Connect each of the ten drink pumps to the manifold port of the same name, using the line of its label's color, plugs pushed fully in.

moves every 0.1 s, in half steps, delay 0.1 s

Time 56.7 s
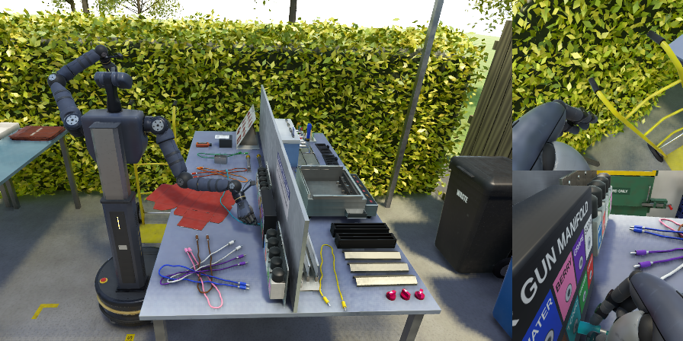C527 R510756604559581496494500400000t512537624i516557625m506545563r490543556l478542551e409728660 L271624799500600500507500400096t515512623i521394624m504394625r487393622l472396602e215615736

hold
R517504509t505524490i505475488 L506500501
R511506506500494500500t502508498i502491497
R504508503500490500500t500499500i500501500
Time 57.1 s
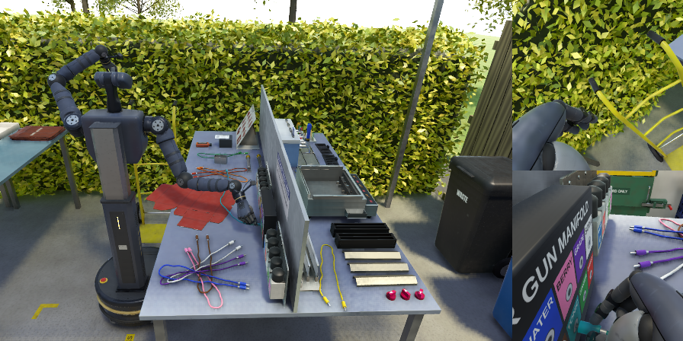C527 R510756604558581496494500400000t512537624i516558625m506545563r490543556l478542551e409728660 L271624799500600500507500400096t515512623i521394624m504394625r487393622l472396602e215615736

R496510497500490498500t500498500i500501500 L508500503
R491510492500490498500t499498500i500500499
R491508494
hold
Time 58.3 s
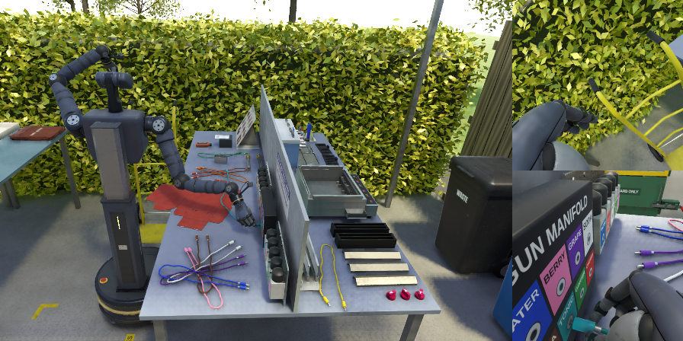C527 R508757603559581500501500400000t514537624i517559624m506544569r490541561l479540555e404729658 L272624800500600500507500400096t515512623i521394624m504394625r487393622l472396602e215615736

R502500500500502502500t503522491i503481492m500500497r500501497l501501498
R505498505500510502500t503514495i502488496l501501498
R513496508500518500500m500500497r500501497l500501498
R519498509500522498500t503516495i502486495m500501497
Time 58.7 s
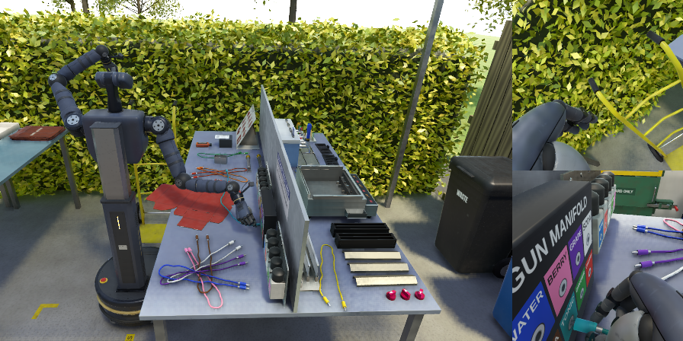C527 R508757603558581497496500400000t513537624i516560625m506544565r490541558l479541553e406729659 L272624800500600500507500400096t515512623i521394624m504394625r487393622l472396602e215615736

R522498512500520498500t505519493i503482492r499501498l500501498
R524500512500512498500t507521492i504478491r499501499l500501499
R526500513t509523490i505474488
R524500512t510525489i506470486
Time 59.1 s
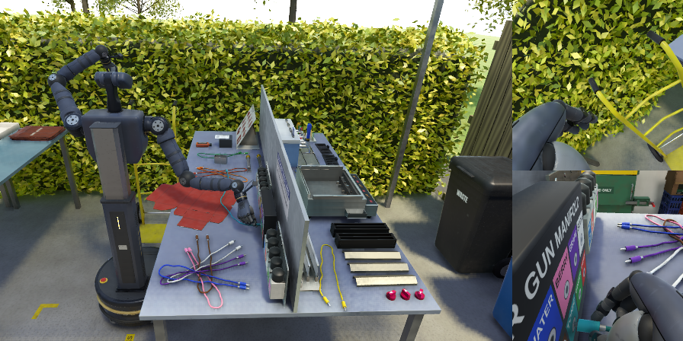C527 R509757604557581490483500402000t509539623i515562625m506545563r490542556l478542551e411728663 L272624800500600500507500400096t515512623i521394624m504394625r487393622l472396602e215615736

Rt509529486i506469485r500501500 L506498501
R525500510
L508500501
hold
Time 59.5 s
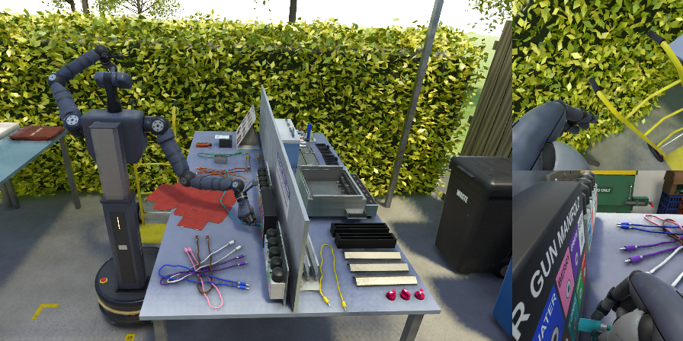C527 R510757605557581489482500402000t509541622i515563625m506545563r490543556l478542551e412728664 L271624800500600500507500400096t515512623i521394624m504394625r487393622l472396602e215615736

R525500508
R527498509500496498500
R527498507 L510500502
hold
hold
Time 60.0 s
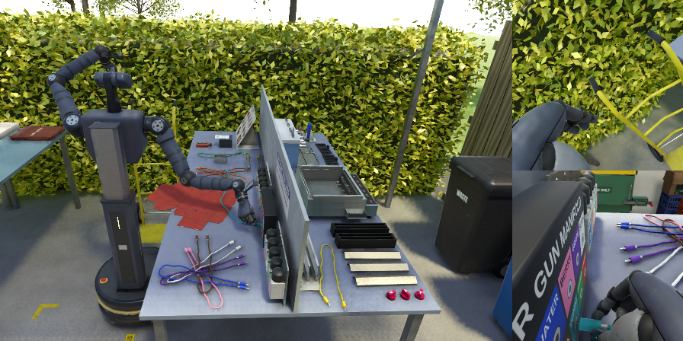C527 R510757605557582489482500402000t508542622i515563625m506545563r490543556l478542551e413727664 L271624799501600500507500400096t515512623i521394624m504394625r487393622l472396602e215615736

hold
R529496509 L510498502
hold
R529496509
hold
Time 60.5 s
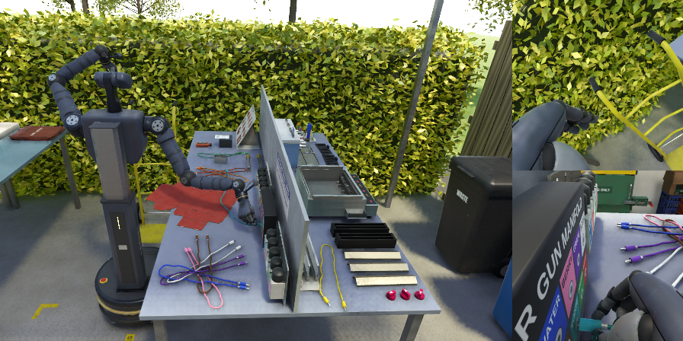C527 R510757605557582489482500402000t508542622i515563625m506545563r490543556l478542551e413727664 L271624800500600500507500400096t515512623i521394624m504394625r487393622l472396602e215615736

hold
hold
hold
R506502501500488498500
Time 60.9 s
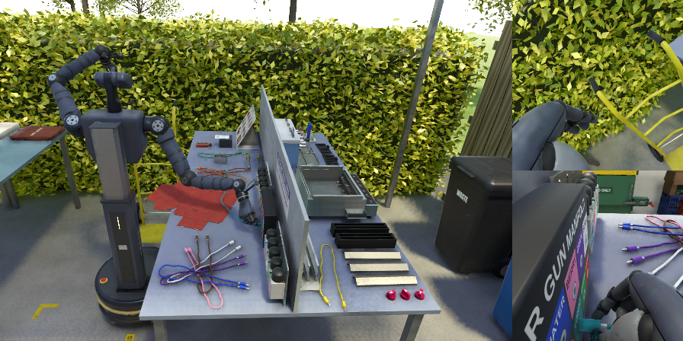C527 R511756605557582490482500402000t509542622i515563625m506545563r490543556l478542551e413727663 L271624799500600500507500400096t515512623i521394624m504394625r487393622l472396602e215615736

R493504493500482498500t510525487i506468485
R493504493500486498500
Rt506525487i505470486
R506502501500500500500
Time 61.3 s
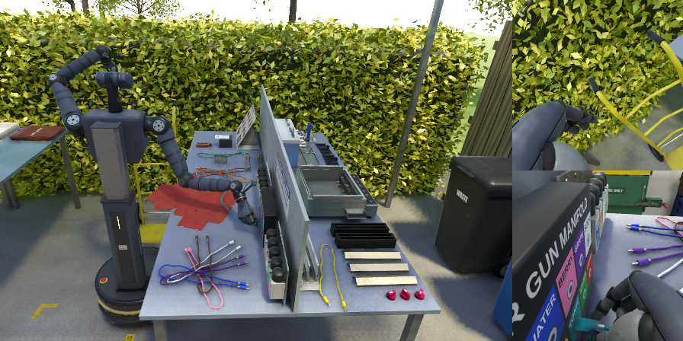C527 R510757604558581495491500400000t512540623i516562625m506545563r490543556l478542551e409728662 L272624800500600500507500400096t515512623i521394624m504394625r487393622l472396602e215615736

R512502502500504500500t505524489i504475489 L502500500
Rt505525488i504474488 L504500501
Rt506526488i505472488
R508504501
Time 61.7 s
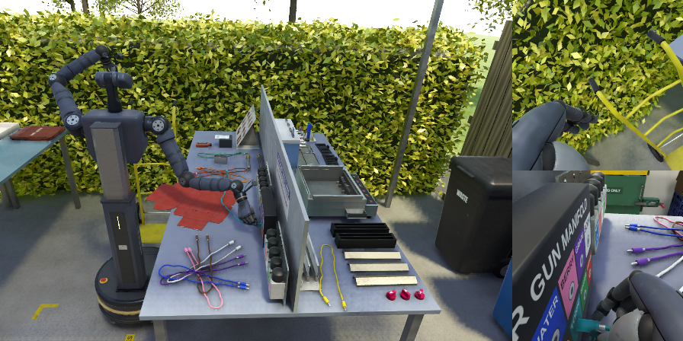C527 R511757604558581493489500401000t510540622i515562625m506545563r490543556l478542551e411728662 L272624800500600500507500400096t515512623i521394624m504394625r487393622l472396602e215615736

R508504503 L502498498
Rt505520492i503479492
R506502499500490500500t501507498i500492498
R505502495500482500500t499499500i499501500 L504500499
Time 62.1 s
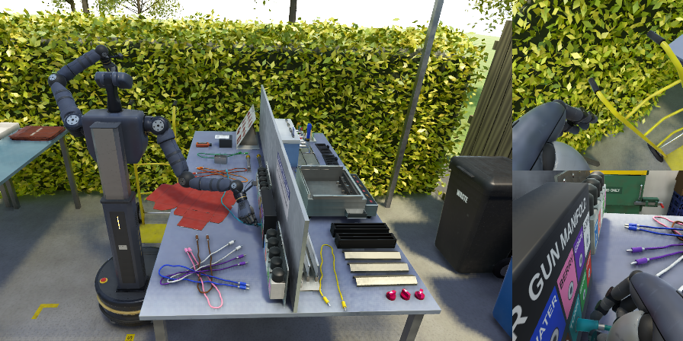C527 R510757604558581494489500401000t511540623i517562625m506545563r490543556l478542551e411728662 L272624800500600500507500400096t515512623i521394624m504394625r487393622l472396602e215615736

R501502492500480498500t499498500i499502500
R500500490500482498500t500498500i500503500
Ri500503500
R499500496t500500499i500501500
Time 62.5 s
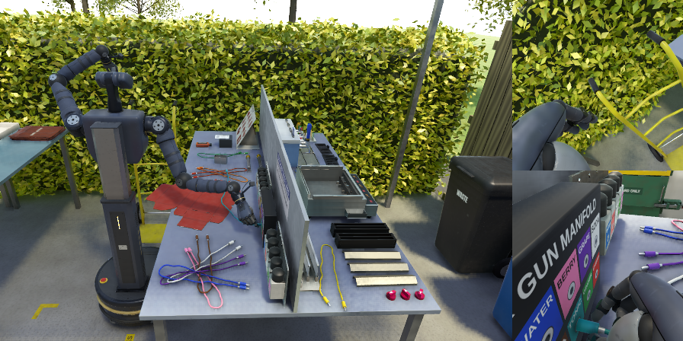C527 R510757603559581501502500400005t510535624i516565625m506545563r490543556l478542551e407728658 L272624800500600500507500400096t515512623i521394624m504394625r487393622l472396602e215615736

Ri500498500
hold
Rt500502499
hold
Rt500503499
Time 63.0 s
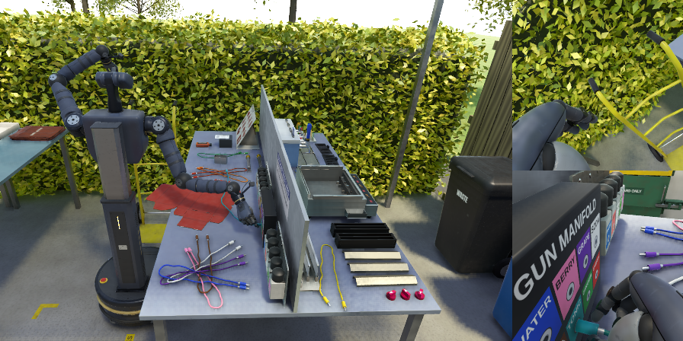C527 R510757603559581502503500400005t510534623i516563625m506545563r490543556l478542551e407728658 L272624800500600500507500400096t515512623i521394624m504394625r487393622l472396602e215615736

R498500498
Rt500504499
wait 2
R484478499500498500500t499505499
R471462505500496500500t499505498
R467472539500486500500t500502499m500500501
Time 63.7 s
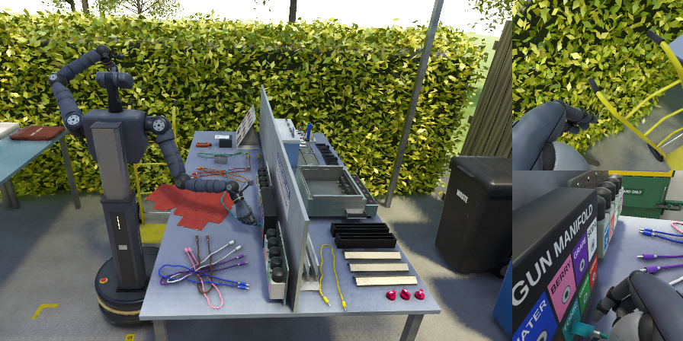C527 R508754603559581502503500400002t510537622i516563625m506545563r490543556l478542551e405728658 L273624800500600500507500400096t515512623i521394624m504394625r487393622l472396602e215615736

R467490575500474500500t503494502i500501500m500500502r500500503l500500503e441528510
R469500594500468498500t504492503i499501500m500499507r500498506l501498505e435528513
R471504598502468498500t504492502m500499505r500496505l501497506e438524516
R471506596502468500500m500498505r500498505l500498503
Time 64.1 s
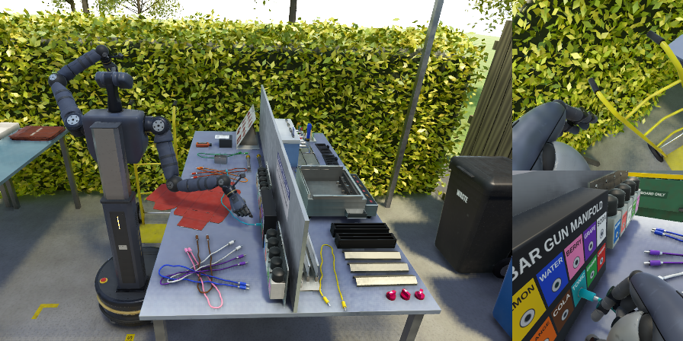C527 R501751619558580513522500402007t513532624i516564625m507544567r490542560l478541555e394734659 L272624800500600500507500400096t515512623i521394624m504394625r487393622l472396602e215615736

R471506596502466500500m500499504r500501503l500500502
R471506596502466498500r500501503l500500502
R473506599502466498500r500500502l501499502
R473506597502466498500t501500501m500500502l501499502e458512521
